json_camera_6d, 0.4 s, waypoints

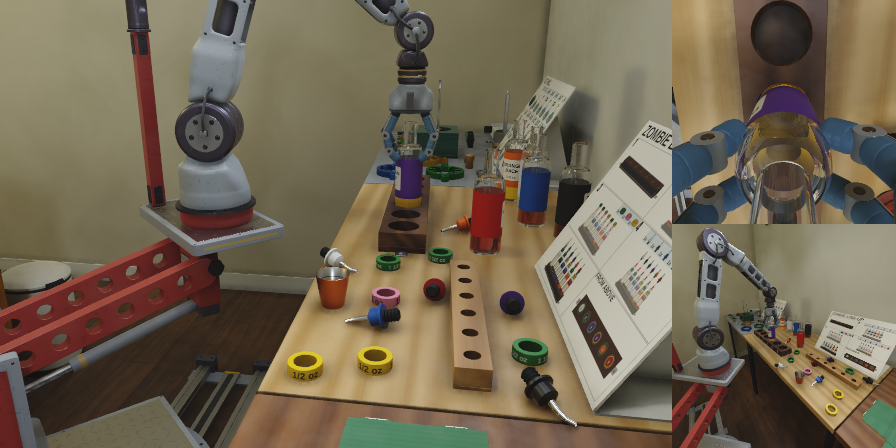R 158 -150 1242, 1 95 32, 99 4 -16, 40, tips 19 -28 145, 18 28 146, -18 26 146, -18 -26 146. Base. Camera 400, -1 -95 -31
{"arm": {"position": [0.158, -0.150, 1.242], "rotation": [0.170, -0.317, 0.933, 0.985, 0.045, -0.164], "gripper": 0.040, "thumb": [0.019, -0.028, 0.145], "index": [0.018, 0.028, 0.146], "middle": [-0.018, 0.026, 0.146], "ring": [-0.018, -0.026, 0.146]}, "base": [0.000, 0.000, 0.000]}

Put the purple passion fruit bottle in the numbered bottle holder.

{"arm": {"position": [0.158, -0.142, 1.244], "rotation": [0.171, -0.317, 0.933, 0.985, 0.048, -0.164], "gripper": 0.025, "thumb": [0.018, 0.005, 0.130], "index": [0.020, -0.021, 0.118], "middle": [-0.016, -0.019, 0.121], "ring": [-0.016, 0.019, 0.122]}, "base": [0.000, 0.000, 0.001]}
